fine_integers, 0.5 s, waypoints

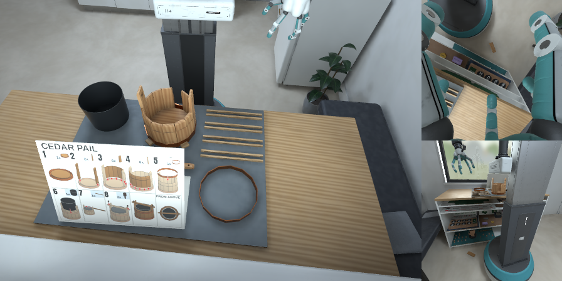R 198 421 1124, -28 -13 -95, 44 86 -25, 124, tips 0 -92 141, 79 -25 150, 35 48 146, -35 48 146, -78 -25 149. Base. Camera 1164 150 1704, -56 -1 -83, -3 100 2
19789,42148,112374,-7135,-27970,2870,12428,0,-9241,14149,7885,-2548,14992,3502,4766,14631,-3465,4759,14649,-7827,-2526,14889,0,0,0

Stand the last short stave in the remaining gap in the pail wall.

19728,42138,107248,-7137,-27974,2852,12679,0,-9692,14058,6373,-2099,15330,3463,4747,14641,-3451,4727,14635,-6336,-2036,15202,0,-4,-1
